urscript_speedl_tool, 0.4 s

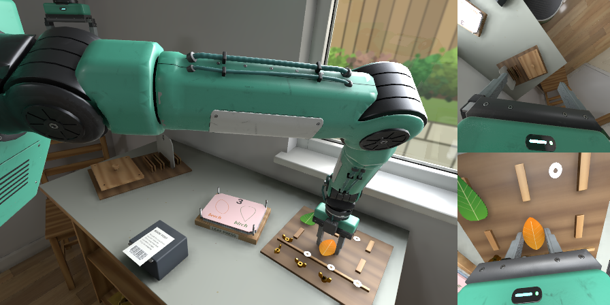R 309 588 566, -1 100 -1, 75 0 -66, 45. L -470 73 854, 0 100 0, -100 0 -1, 110. Base. Camera 614, 1 45 90, 100 -1 0

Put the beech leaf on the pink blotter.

speedl(in_tool([-0.002, -0.007, -0.015, 0.01, 0.01, 0.00]), a=5) # right
rq_move(153) # right
speedl(in_tool([0.000, 0.000, 0.000, 0.00, 0.00, 0.00]), a=5) # left
rq_move(0) # left
set_base([0.000, 0.000, 0.000])
